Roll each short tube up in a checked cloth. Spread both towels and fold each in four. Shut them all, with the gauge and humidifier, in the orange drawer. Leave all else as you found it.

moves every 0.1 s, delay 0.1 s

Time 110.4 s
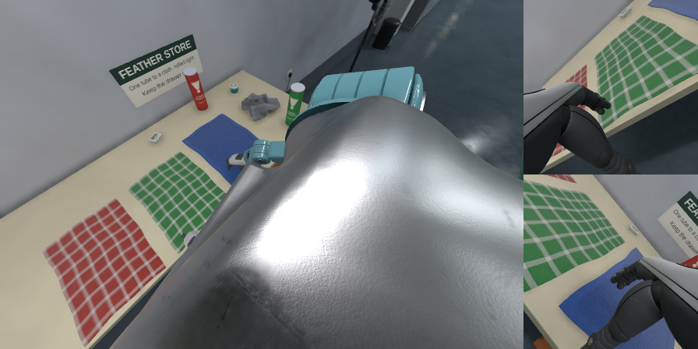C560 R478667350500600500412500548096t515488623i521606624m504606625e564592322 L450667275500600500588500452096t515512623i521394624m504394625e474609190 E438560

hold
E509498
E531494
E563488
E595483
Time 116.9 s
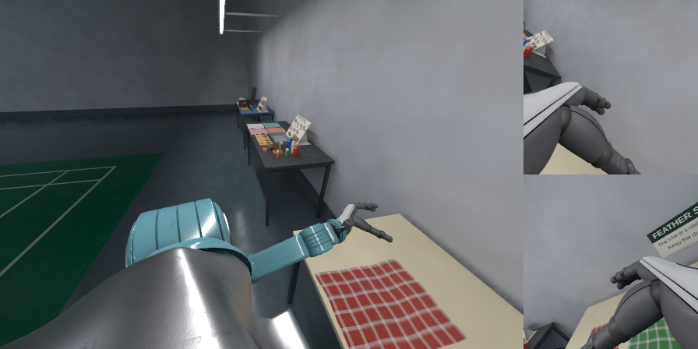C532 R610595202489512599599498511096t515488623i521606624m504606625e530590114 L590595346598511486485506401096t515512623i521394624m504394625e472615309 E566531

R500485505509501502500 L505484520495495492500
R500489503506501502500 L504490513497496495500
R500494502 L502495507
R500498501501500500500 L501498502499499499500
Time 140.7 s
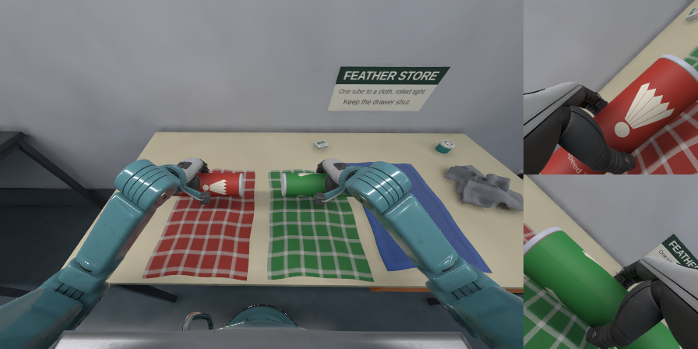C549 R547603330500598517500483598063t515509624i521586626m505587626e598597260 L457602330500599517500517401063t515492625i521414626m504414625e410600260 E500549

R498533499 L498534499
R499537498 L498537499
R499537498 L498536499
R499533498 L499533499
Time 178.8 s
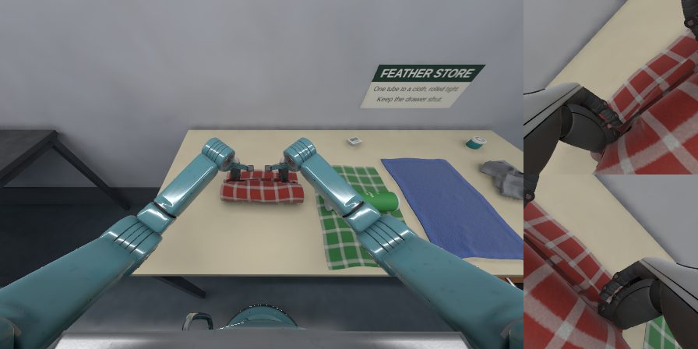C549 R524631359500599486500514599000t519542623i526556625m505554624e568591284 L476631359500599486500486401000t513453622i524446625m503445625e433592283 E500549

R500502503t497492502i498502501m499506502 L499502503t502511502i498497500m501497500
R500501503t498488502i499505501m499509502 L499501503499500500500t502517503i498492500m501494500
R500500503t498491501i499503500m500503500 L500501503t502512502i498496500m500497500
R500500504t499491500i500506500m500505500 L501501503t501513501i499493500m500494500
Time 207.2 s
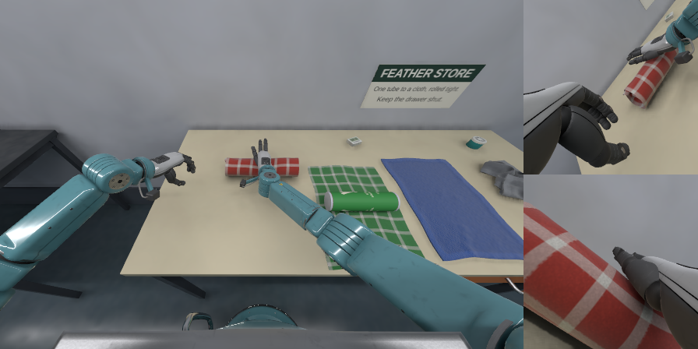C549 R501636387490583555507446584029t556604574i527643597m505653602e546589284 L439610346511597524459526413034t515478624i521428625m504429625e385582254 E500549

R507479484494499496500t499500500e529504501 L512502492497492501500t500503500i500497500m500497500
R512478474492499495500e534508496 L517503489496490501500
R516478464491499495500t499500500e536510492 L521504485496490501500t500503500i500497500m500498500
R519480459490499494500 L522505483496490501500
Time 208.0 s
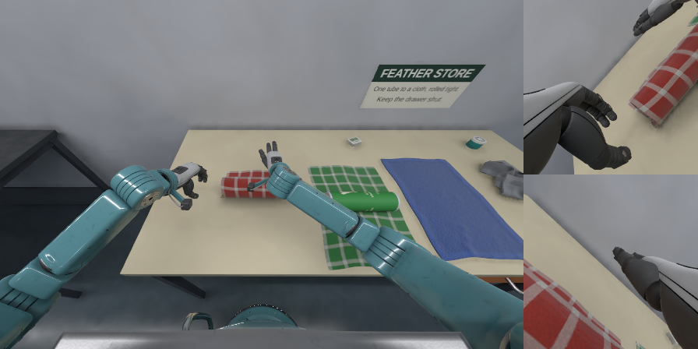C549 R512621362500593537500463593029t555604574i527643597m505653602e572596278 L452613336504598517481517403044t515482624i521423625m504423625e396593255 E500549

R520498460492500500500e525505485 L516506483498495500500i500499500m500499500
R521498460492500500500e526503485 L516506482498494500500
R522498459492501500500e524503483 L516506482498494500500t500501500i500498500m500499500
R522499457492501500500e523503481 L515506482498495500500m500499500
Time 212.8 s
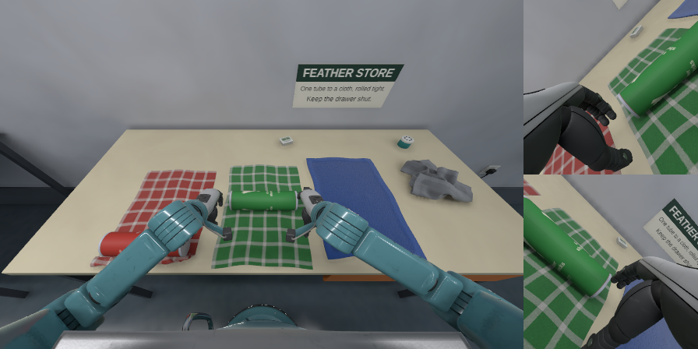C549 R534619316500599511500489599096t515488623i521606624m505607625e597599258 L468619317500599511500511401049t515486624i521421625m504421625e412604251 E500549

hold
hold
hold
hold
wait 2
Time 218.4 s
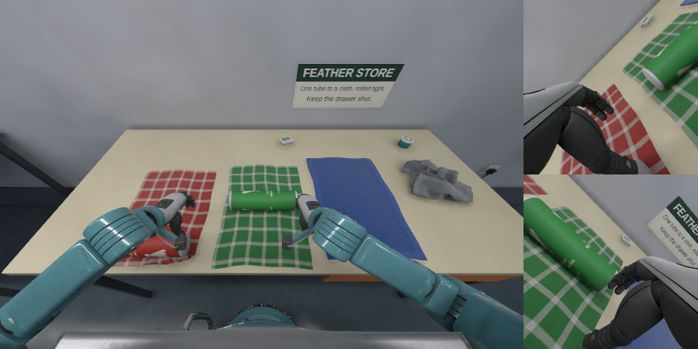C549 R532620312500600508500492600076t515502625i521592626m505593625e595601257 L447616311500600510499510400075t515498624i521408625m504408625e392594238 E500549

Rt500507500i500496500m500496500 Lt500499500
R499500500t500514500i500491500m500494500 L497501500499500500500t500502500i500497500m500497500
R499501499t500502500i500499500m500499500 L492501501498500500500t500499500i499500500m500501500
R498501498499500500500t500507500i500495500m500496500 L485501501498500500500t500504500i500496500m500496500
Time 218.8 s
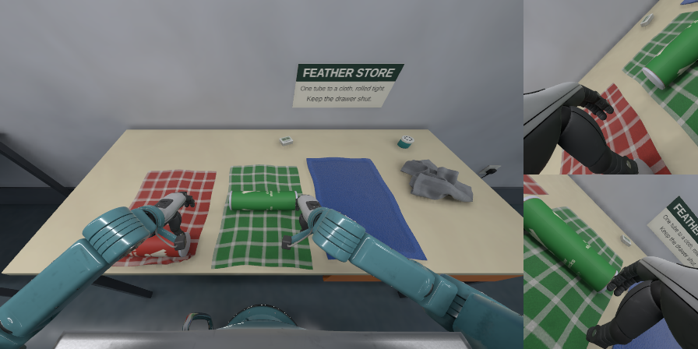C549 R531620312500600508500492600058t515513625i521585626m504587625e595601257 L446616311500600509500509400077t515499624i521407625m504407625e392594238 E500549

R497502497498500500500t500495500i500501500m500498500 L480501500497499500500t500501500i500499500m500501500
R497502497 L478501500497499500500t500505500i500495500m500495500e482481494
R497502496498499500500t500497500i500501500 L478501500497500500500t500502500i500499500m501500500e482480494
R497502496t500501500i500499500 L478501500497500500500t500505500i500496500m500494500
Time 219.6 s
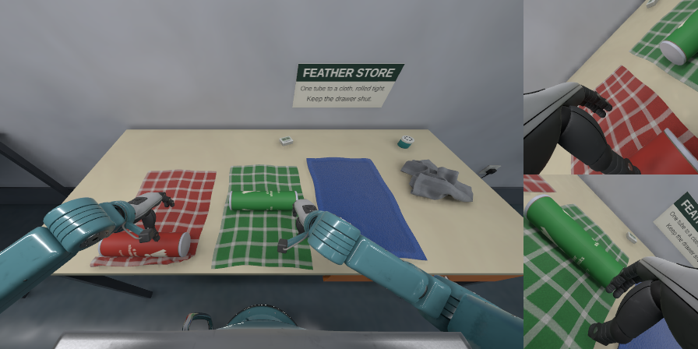C549 R529622309500600504500496600056t515513625i521583626m504584625e593602256 L429617310500600501500501400092t515507624i521399625m504400626e379580233 E500549

R499503496i501500500m500499500 L481503494t501501500i500499500m500499500
R498503495499500500500t500499500i500499500m499500500 L482504490t500503500i500498500m500496500
R498503495t500499500i500499500 L482504487t499500500i500501500m500499500
R499503496t500502500m500499500 L484503486t500502499i500497499m500496499
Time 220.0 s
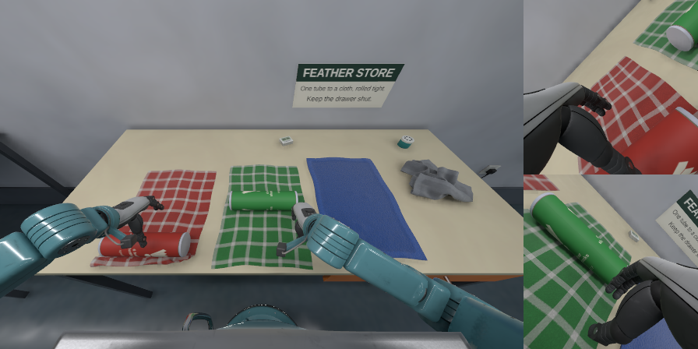C549 R529624307500600502500498600052t515514625i521580626m504581625e592602255 L421619307500600500500500400096t515510624i521397625m504397626e375573227 E500549

R499503496t500508499i500495500m500497500 L486503486t500499500i500499500m500500499
R500502497499500500500t500501500i500499500m501500500 L488503489t500503499i500497499m500498500
R500502497m500499500 L491502492
L495501495
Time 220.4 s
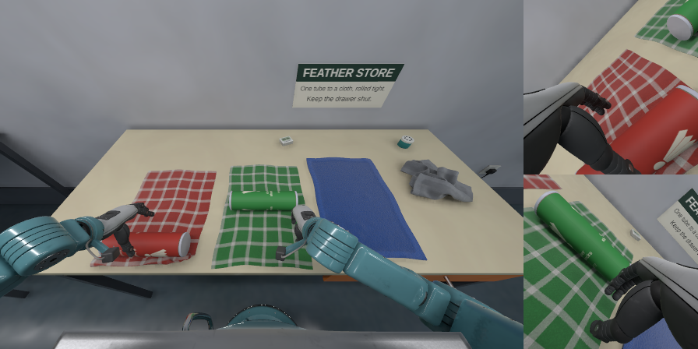C549 R528625305500600502500498600046t515517624i521578626m504580625e592603254 L415620302500600500500500400096t515511623i521396625m504395625e373567218 E500549

Lm500499500
hold
hold
L500504498
L501508496
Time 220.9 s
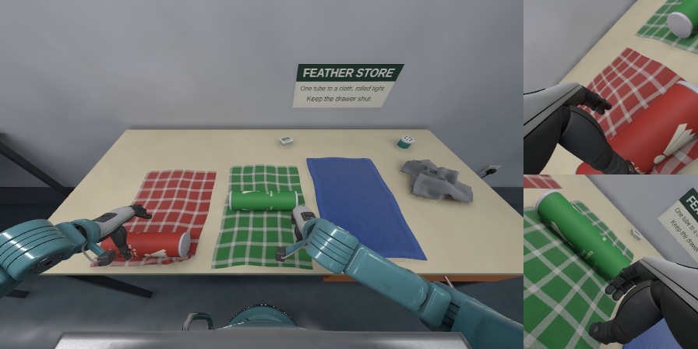C549 R528625305500600502500498600049t515515625i521579626m504579625e592603254 L414620301499600500500500400096t515513623i521397625m504394625e374567215 E500549

L501512494500500499500
L501515494
L501516496
L501516498
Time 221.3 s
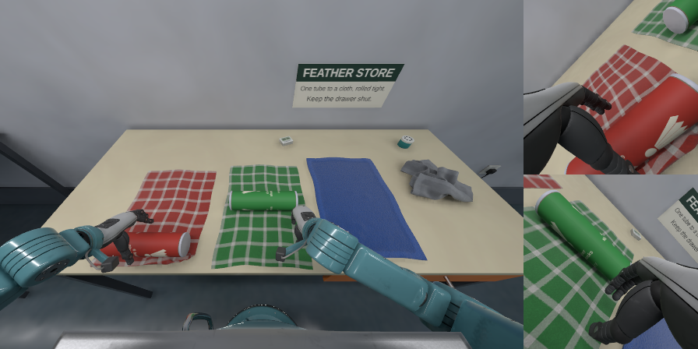C549 R528625305500600502500498600049t515515625i521579626m504579625e592603254 L414625299500600500500500400096t515513623i521397625m504394625e375569213 E500549

L500515499
L500514499
L500510499
L500507500
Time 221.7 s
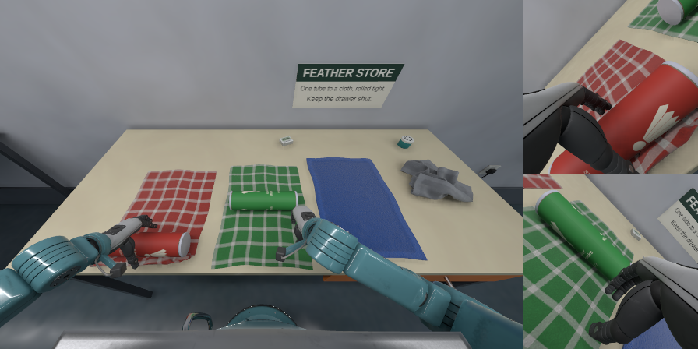C549 R528625305500600502500498600049t515515625i521579626m504579625e592603254 L415631298500600500500500400096t515513623i521397625m504394625e377572211 E500549

hold
hold
hold
Lt500490501i500504500m500506500
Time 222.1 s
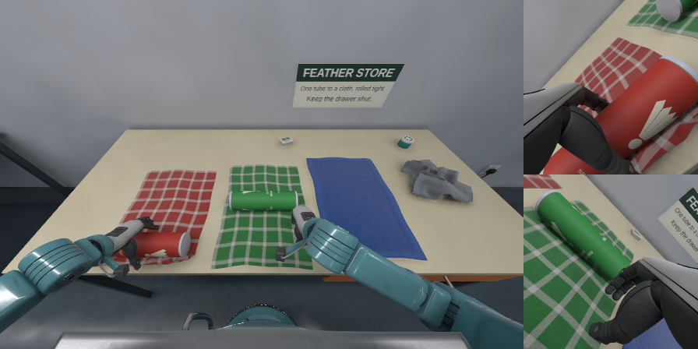C549 R528625305500600502500498600049t515515625i521579626m504579625e592603254 L415633298500600500500500400096t515513623i521397625m504394625e378573211 E500549

Lt500484501i500510500m500511500
Lt500485501i500509500m500512500
Lt500487500i500506498m500512500
Lt500487500i500507499m500512500
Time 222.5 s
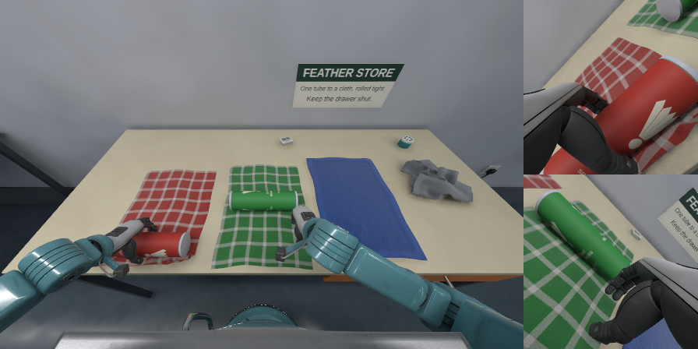C549 R528625305500600502500498600049t515515625i521579626m504579625e592603254 L415633298500600500500500400075t515497624i521408626m504405625e378573211 E500549

Lt500487500i500511500m500512500
Lt500499500i500503500m499500500
Lt500494500i500502500m500500499
Lt501488499i500504500m500501499
Lt501484499i500508500m501504500
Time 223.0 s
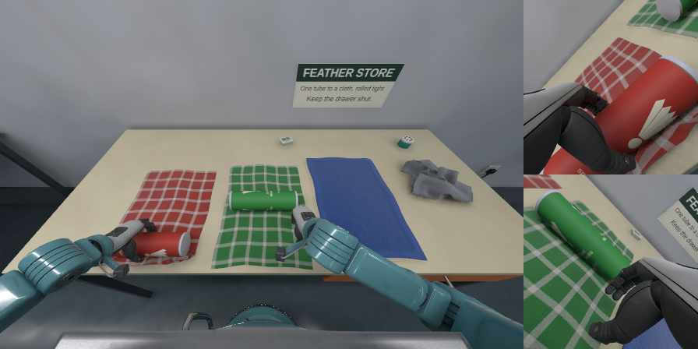C549 R528625305500600502500498600049t515515625i521579626m504579625e592603254 L415633298500600500500500400066t515493624i521412625m504411625e378573211 E500549

Lm500505500
Li500510500m500506500
L500500500
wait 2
L500496500
L500492501
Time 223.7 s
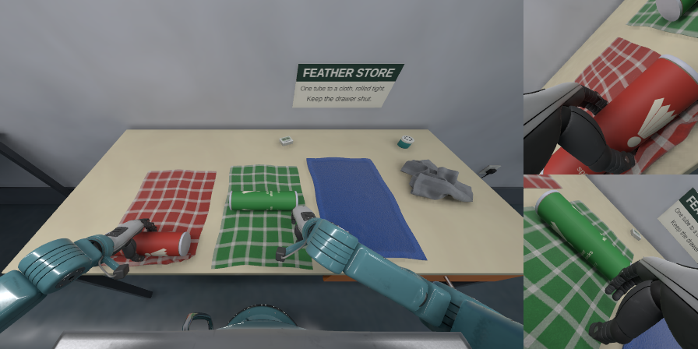C549 R528625305500600502500498600049t515515625i521579626m504579625e592603254 L415633298500600500500500400064t515490624i521412625m504411625e378573211 E500549

L500488502e494491505
L501487503
L500490505
L499494509
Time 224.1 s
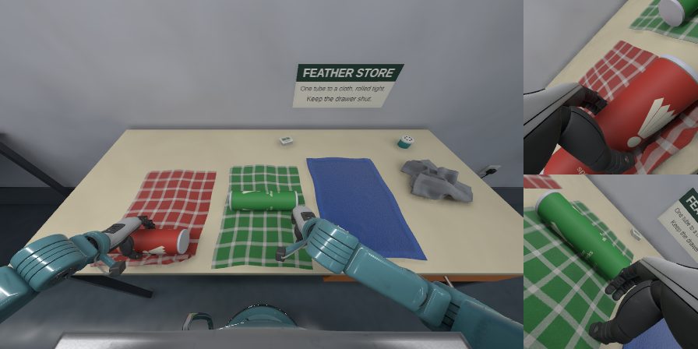C549 R528625305500600502500498600049t515515625i521579626m504579625e592603254 L415629299500600500500500400064t515490624i521412625m504411625e376571213 E500549

L499497517
L500498526
L499499535
L499499540
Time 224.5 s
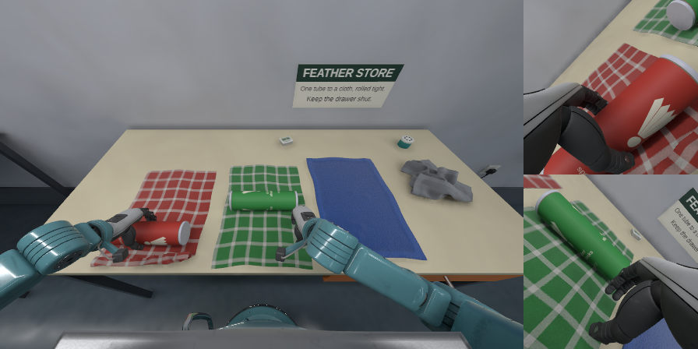C549 R528625305500600502500498600049t515515625i521579626m504579625e592603254 L415627306500600500500500400064t515490624i521412625m504411625e375571220 E500549

L499499542
L499499540
L500498534
L500499527
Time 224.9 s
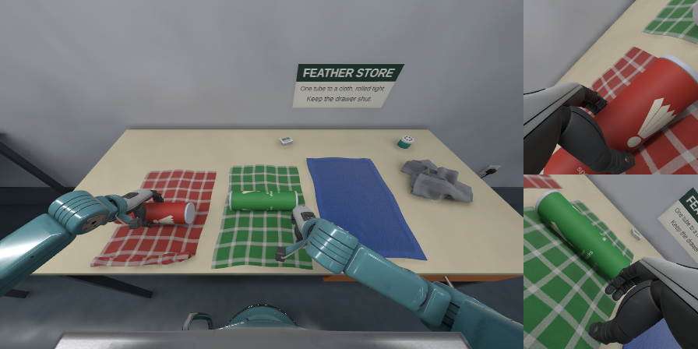C549 R528625305500600502500498600049t515515625i521579626m504579625e592603254 L414627323500600499500499400064t515490624i521412625m504411625e378578235 E500549

L500502520
L500505514
L500507509
L500508506
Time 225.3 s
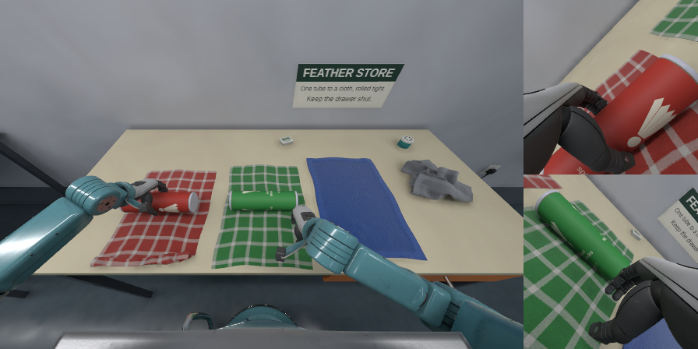C549 R528625305500600502500498600049t515515625i521579626m504579625e592603254 L414628332500600499500499400064t515490624i521412625m504411625e382582242 E500549

L500507503t499486499
L500505501
L500503500
hold
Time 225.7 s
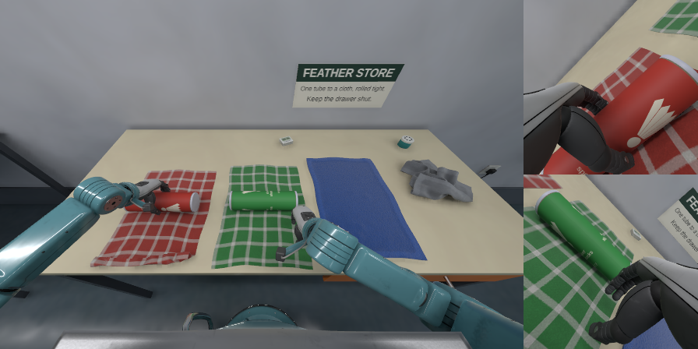C549 R528625305500600502500498600049t515515625i521579626m504579625e592603254 L414631334500600500500500400064t514490624i521412625m504411625e383584243 E500549

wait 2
L500500500
L500501500
L500503500t502486499i499509500
L500503500500500501500
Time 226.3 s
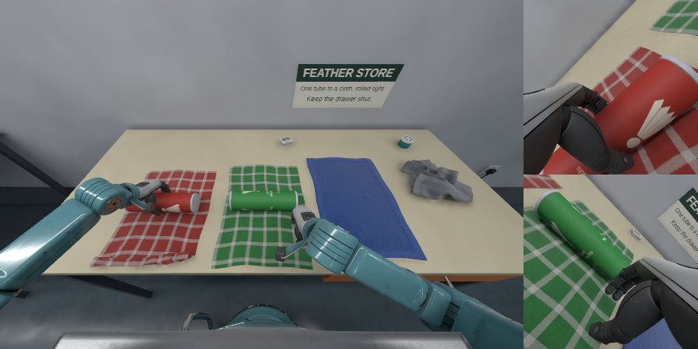C549 R528625305500600502500498600049t515515625i521579626m504579625e592603254 L414632334500600500500500400064t514490624i521412625m504411625e383584243 E500549

L500503500
L500503500
L500503499
L500503499
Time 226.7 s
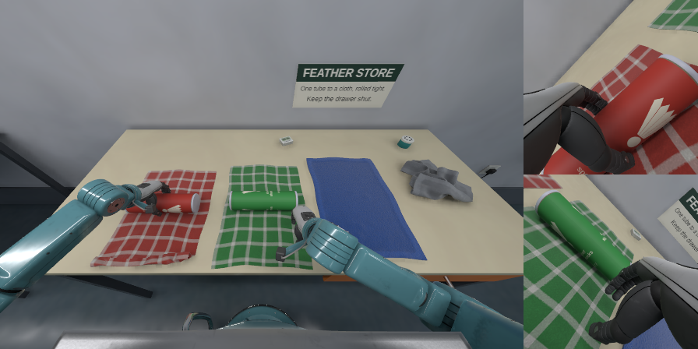C549 R528625305500600502500498600049t515515625i521579626m504579625e592603254 L414633334499600500500500400064t515490624i521412625m504411625e384585243 E500549

hold
L500500500
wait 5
Lt500493500i500505500m500503500
Lt500499500i500500501m500501500
Lt500501500i500499500m500499500
Lt500501500i500499500m500498500
Lt500502500i500498500m500498500
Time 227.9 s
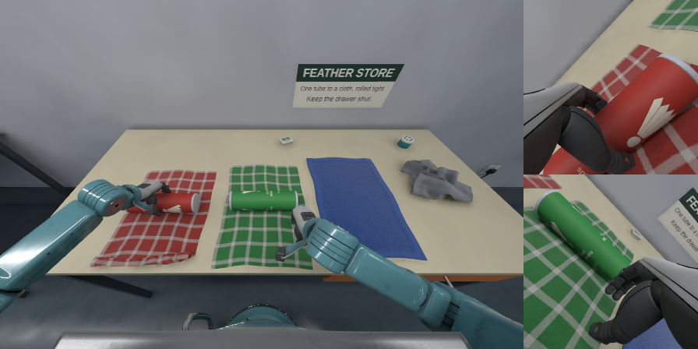C549 R528625305500600502500498600049t515515625i521579626m504579625e592603254 L414633334499600500500500400066t515492624i521410626m504410625e384585243 E500549

Lt500502500i500497500m500497500
Lt500511500i500492500m500492500
Lt500513500i500492500m500491500
Lt500510500i500495500m500494500
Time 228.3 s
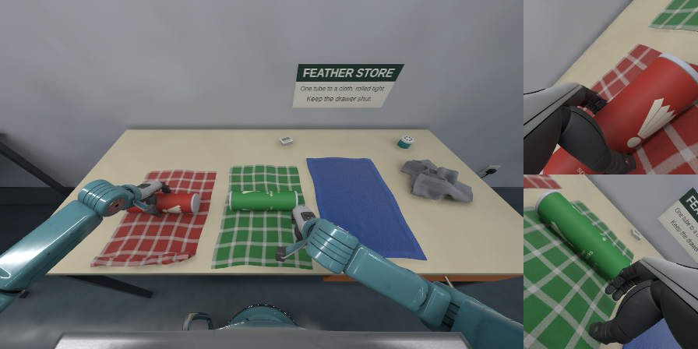C549 R528625305500600502500498600049t515515625i521579626m504579625e592603254 L414633334499600500500500400075t515496624i521405625m504406625e384585243 E500549

Lm500499500
Li500501500
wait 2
L500494500
L500488499
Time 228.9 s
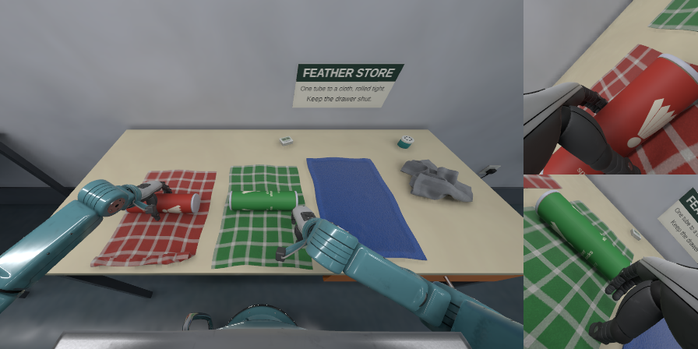C549 R528625305500600502500498600049t515515625i521579626m504579625e592603254 L414633334499600500500500400090t515506624i521401625m504401625e384585243 E500549

L500483499
L500481499
L501480498500501499500t500495501i500503501m500501500
L502481497t500498500i500502500m500502500
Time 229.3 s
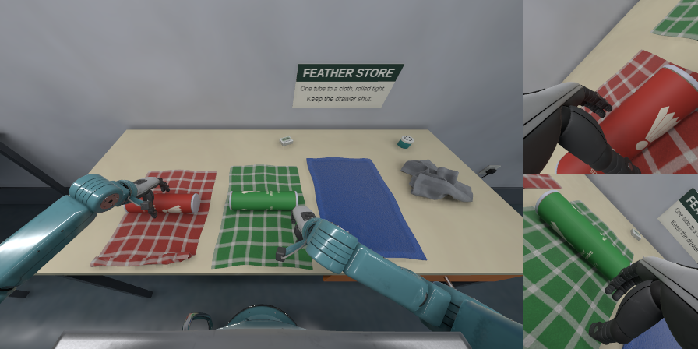C549 R528625305500600502500498600049t515515625i521579626m504579625e592603254 L414627333499600500500500400090t515506624i521401625m504401625e382582243 E500549

L506484494500500500500t500498500i500501500m500501500
L509487493t500495501i500503500m500502500
L509491494t501500500i500499500m501500500
L506495495t500496500i500502500m500502500
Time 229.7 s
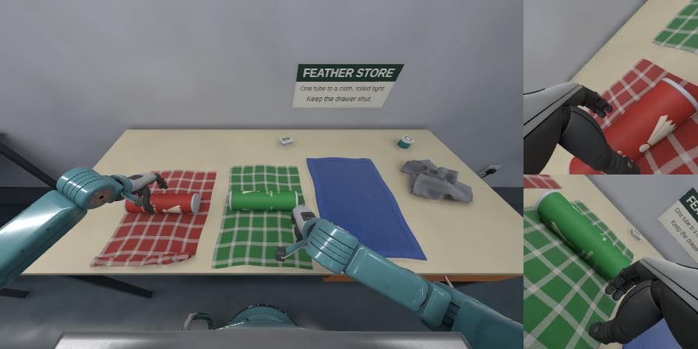C549 R528625305500600502500498600049t515515625i521579626m504579625e592603254 L416620331500600500500500400084t515502625i521404626m504402625e380580243 E500549

L504498497t500502499i500500499
L501499499t500499500i500502500
Lt500502500i500499500
hold
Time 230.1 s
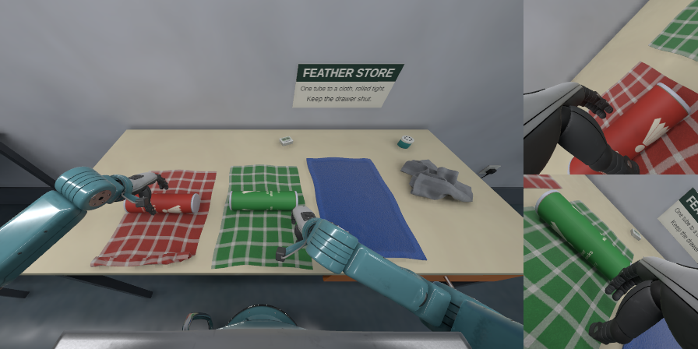C549 R528625305500600502500498600049t515515625i521579626m504579625e592603254 L418618330500600500500500400081t515501625i521405625m504404625e380580243 E500549

L501500500
R500501499 L508500497t500497500i500503500m500501500
L517501492t500500499i500501500m500502500
R499502497 L527501487t500501500m500501500
R499503496 L533502484t500496501i500503501m500503500
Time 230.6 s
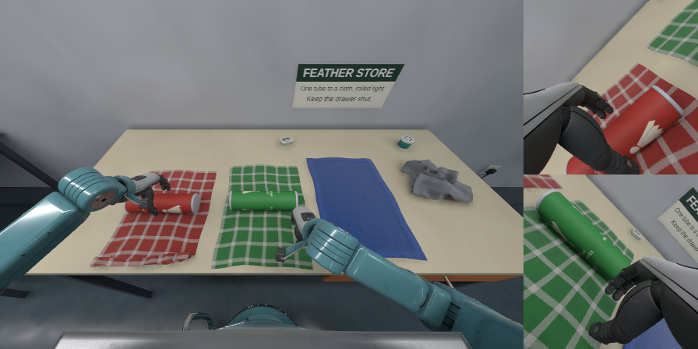C549 R528625305500600502500498600049t515515625i521579626m504579625e592603254 L421618328500600500500500400079t515500625i521406626m504405625e381581243 E500549

R499504496 L534502484t500495500i500504500m500505500
R499504496 L534503483t500497500
R499503496 L533504483t500499499m500505500
R499503496499500500500 L532505483t500498500i500503500m500505500
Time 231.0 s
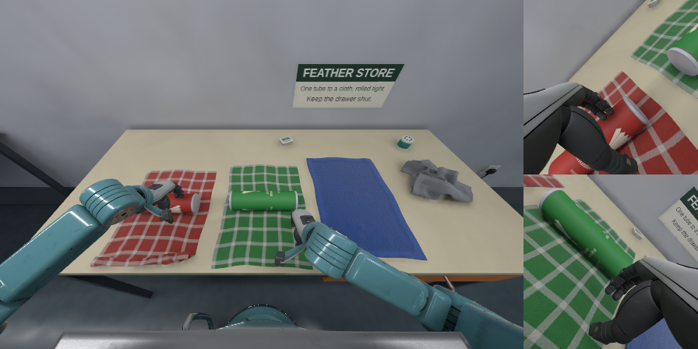C549 R528627303500600502500498600049t515515625i521579626m504579625e592604252 L436619321500600500500500400072t515497625i521410626m504409625e387588244 E500549

R499504496 L531505483t500497500i500504500
R499504495 L530505483t500496500m500504500
R499504495 L530505482i500504500
R499504494 L531506481t500497500i500504500m500503500
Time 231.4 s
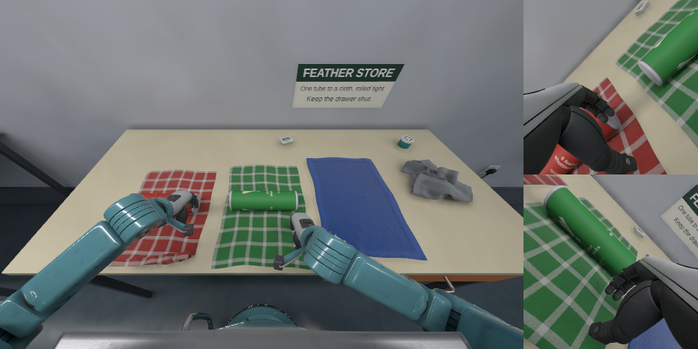C549 R527628301500600501500499600049t515515625i521579626m504579625e592604251 L449621314500600500500500400065t515494625i521413626m504414625e395595245 E500549

R498504493 L531508480t500496500
R498504492 L531509479t500498500i501500500
R498504493 L531509479500500499500t500493500i500503500m500503500
R499505493 L529510480t500497500
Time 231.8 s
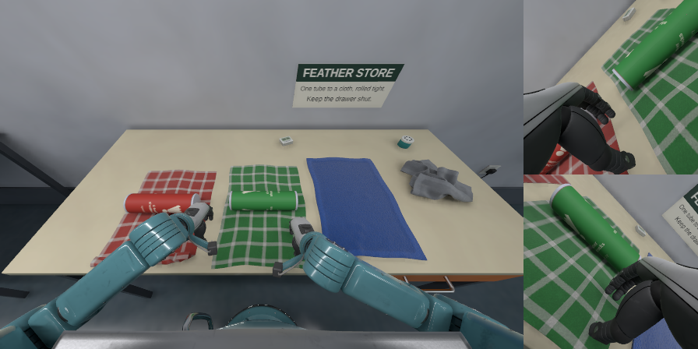C549 R527630298500600501500499600049t515515625i521579626m504579625e592605249 L462624306500600500500500400058t515491625i521417626m504417626e404602244 E500549

R499505493 L526511482i500502500e518510494
R499505494 L522511484t500494499i500505499m500503499e515507495
R499505496 L517511488t499500500i500501500m500501500
R500506497 L512511491t500495500i500503500m500503500
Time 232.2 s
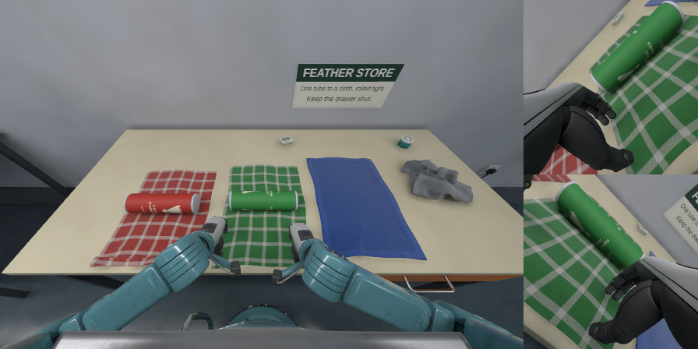C549 R526632296500600501500499600049t515515625i521579626m504579625e593605246 L473629298500600500500500400051t515486624i521420625m504420625e412607241 E500549

R500507497 L508511494t500501500i501500500m500500501
R500507498 L506511496m500499500
R500507499 L504511497i500499500m500499500
R500506499 L503510498
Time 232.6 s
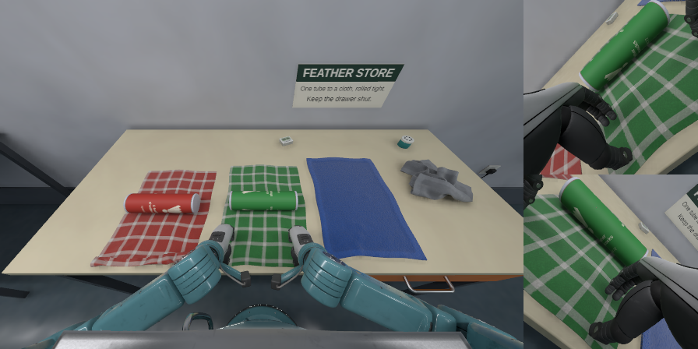C549 R526635294500600501500499600049t515515625i521579626m504579625e593605245 L477634295500600500500500400048t515485624i522422625m504421626e415608238 E500549

R500505499 L501508499
R500504500 L500505500
L500502500
hold
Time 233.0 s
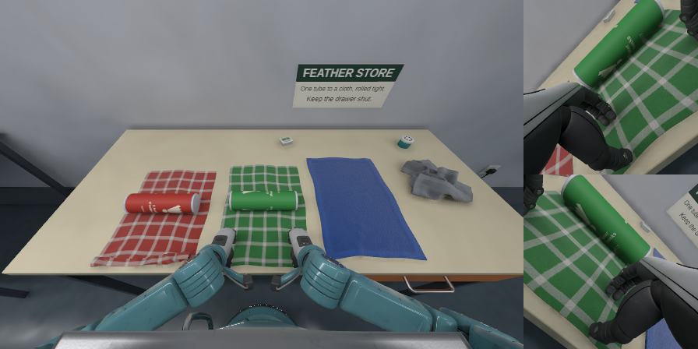C549 R526637294500600501500499600049t515515625i521579626m504579625e594605244 L478637294501600500500500400049t515485624i521421625m504421626e415608237 E500549

hold
R500500500 L500501500
R500502500 L500502500
R500503500 L500503500
R500504500 L500503500
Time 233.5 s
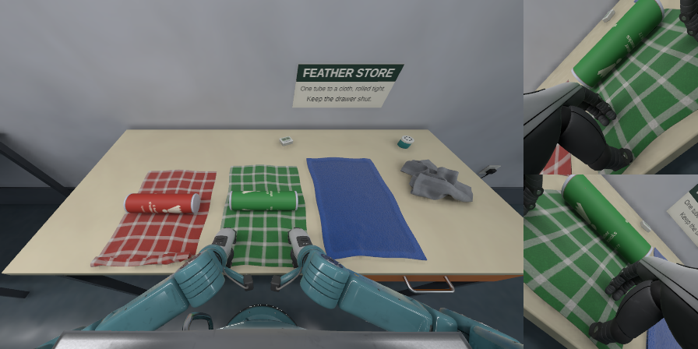C549 R526638294500600501500499600049t515515625i521579626m504579625e594605244 L478638294501600500500500400049t515485624i521421625m504421626e415608237 E500549

R500504500 L500503500
R500504500 L500503500
hold
L500503500
hold
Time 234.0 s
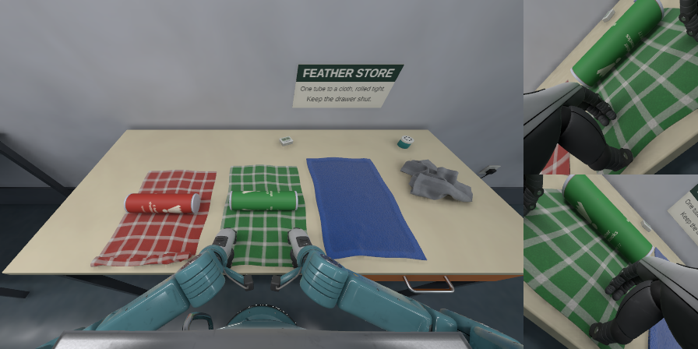C549 R526638294500600501500499600049t515515624i521579626m504579625e594605244 L478638295501600501500501400049t515486624i521421625m504421625e414608237 E500549

Lt500499500
R500503500
hold
Rt501499500
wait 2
Rt501503500i500498500m500499500 Lt500496500i500502500m500501500
Rt501512499i500492499m500496500 Lt501487499i500508499m500504499
Rt502521497i500487498m500494499 Lt502479497i500513498m500507499
Rt502521496i500487498m500493499 Lt502480496i500513498m500507499
R501503501i500490498m500493499 Li500510498m500507499
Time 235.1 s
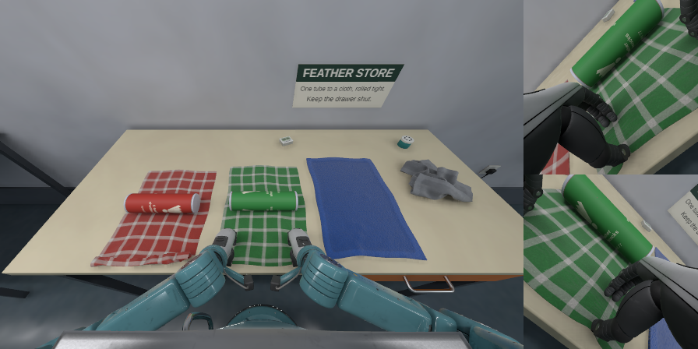C549 R526638294500600501500499600034t515524623i521571625m504576625e594605244 L478638294501600500500500400033t515475623i521428625m504425624e415608237 E500549

Rt500503500i500496500m500495500 L500502500t500497500i500505500m500505500
Rt499497502i500500501 L500503500t499504502i500501501m500502501
R500503500t499495502 Lt499505502i500499501
Rt499495502m500499501 Lt499505502m500501501
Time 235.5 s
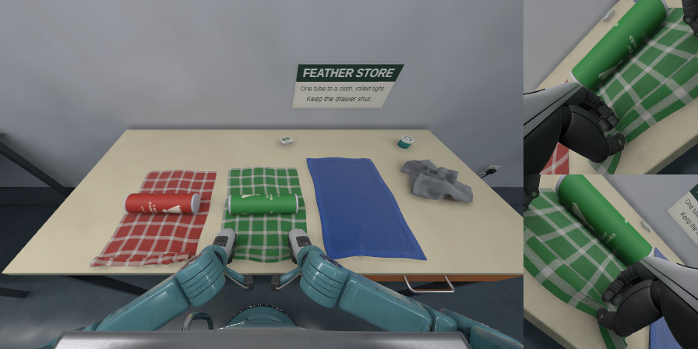C549 R526639295500600501500499600016t516535622i521563624m504568624e594605244 L478639295501600501500501400015t516466622i521437624m504433624e415608237 E500549

Rm500499501 Li500498501
Rt499495502i500503501 Lt499505501i500498501m500500501
Rt499492502i500505501m500502501 Lt499508502i500495501m500497501
Rt499489502i500508501m500505501 L499503500t499511502i500492501m500495501
R501503499t499488502i500508501m500505501 Lt499511502i500492501m500494501
Rt500488501m500505500 Lt499510501i500494501m500495501
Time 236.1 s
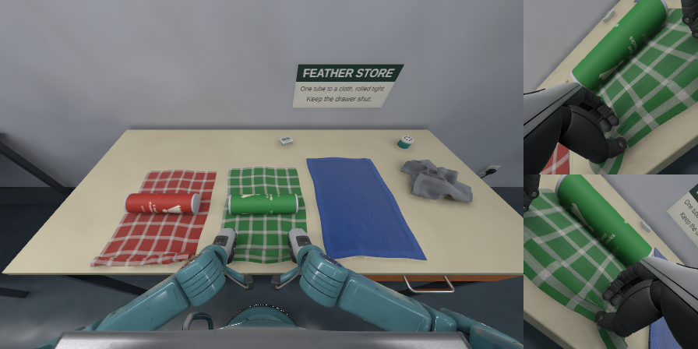C549 R526639295500600501500499600022t515531623i521567625m504569625e594605244 L478639295501600501500501400023t516470623i521433625m504432625e415608237 E500549

Rt500489501i500504500 Lt499510501i500496501m500496501
Rt500490500m500503500 L500503499t500509500i500496500
Rt500491500i500502500m500500501 Lt500507501m500497500
Rt500499500m500501500 Lt500497500i500502500m500501500
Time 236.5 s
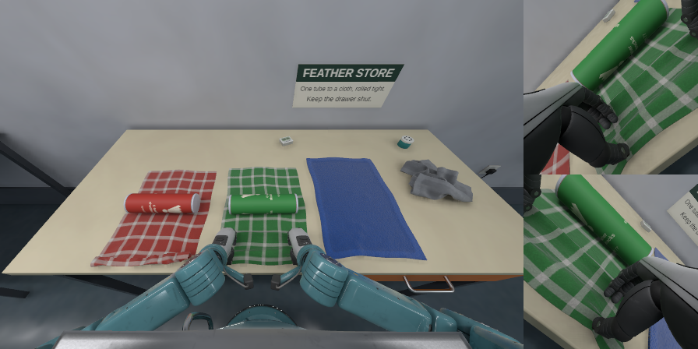C549 R526638295500600501500499600036t515522624i521573625m504574625e594605244 L478638295501600500500500400036t515479624i521427626m504427625e415608237 E500549

R500503500t501511499i500494499m500497499 Lt501487498i500509499m500504499
Rt502523495i500487497m500494498 Lt502477495i500516497m500508498
Rt503532490i500480495m500490497 Lt503472491i499518495m500509497
Rt503526491i499484495m500491498 Lt502479493i499514496m500508498
